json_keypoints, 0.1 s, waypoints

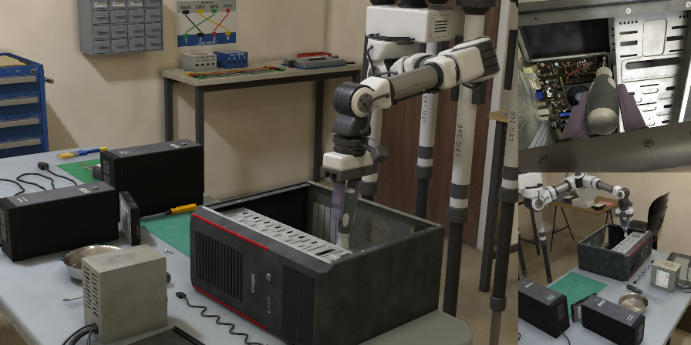R 743 297 231, 8 1 -100, 99 10 8, 31. Base. Camera 1837 1256 731, -64 -71 -28, -75 67 1
{"arm": {"points": [733.2, 296.0, 350.2, 717.3, 294.9, 228.6, 767.8, 300.0, 232.6]}, "base": [0.0, 0.0, 0.000]}

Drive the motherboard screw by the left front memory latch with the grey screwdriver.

{"arm": {"points": [727.4, 298.5, 347.0, 722.4, 312.0, 226.0, 754.7, 285.9, 228.9]}, "base": [-0.1, 0.5, 0.000]}
